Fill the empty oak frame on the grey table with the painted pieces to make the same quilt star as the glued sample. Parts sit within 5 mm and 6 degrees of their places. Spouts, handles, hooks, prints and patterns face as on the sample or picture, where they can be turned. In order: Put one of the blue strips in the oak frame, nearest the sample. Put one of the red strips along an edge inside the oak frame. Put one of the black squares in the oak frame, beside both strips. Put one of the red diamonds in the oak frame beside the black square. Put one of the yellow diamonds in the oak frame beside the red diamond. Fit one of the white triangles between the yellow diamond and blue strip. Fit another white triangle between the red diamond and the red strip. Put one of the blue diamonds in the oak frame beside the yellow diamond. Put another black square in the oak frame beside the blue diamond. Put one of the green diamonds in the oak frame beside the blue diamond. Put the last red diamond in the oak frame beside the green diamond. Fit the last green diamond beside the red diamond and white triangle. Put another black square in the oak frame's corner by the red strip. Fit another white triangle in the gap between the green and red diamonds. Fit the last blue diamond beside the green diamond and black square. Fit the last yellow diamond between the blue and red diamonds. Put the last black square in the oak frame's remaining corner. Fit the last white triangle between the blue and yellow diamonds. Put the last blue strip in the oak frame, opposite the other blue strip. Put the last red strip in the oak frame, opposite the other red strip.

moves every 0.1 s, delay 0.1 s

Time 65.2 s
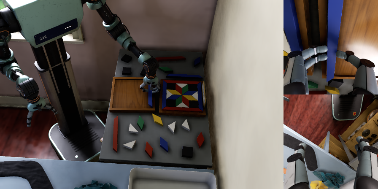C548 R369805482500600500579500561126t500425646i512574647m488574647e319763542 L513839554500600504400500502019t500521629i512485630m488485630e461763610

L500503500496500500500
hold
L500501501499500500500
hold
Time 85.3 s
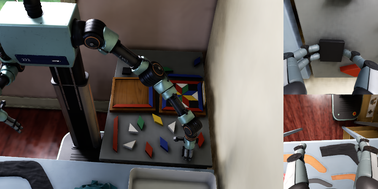C548 R326805465500600500600500493126t500425646i512574647m488574647e328763543 L560844452500600500514500599053t500537637i512466634m488467634e511740496

L500487501t500493496i500506496
L499477501i500505497m500505497
L495474501500502500500m500504498
L487478502500503500500i500504499m500504499
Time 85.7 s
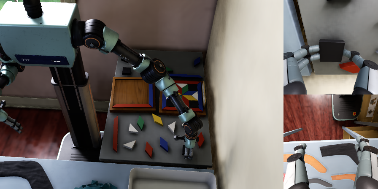C548 R326805465500600500600500493126t500425646i512574647m488574647e328763543 L560839452501600500514500599051t500536636i512468632m488468632e515735502

L474485502500506500500
L460492503500509501500
L447496504500512501500
L440496504500513501500
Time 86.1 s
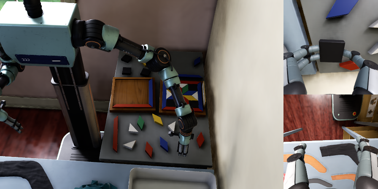C548 R326805465500600500600500493126t500425646i512574647m488574647e328763543 L548834453501600500524500597051t500536635i512467632m488467632e520727511

L436496504500514501500
L435498504499515501500
L435500504499515501500
L437501504500514500500
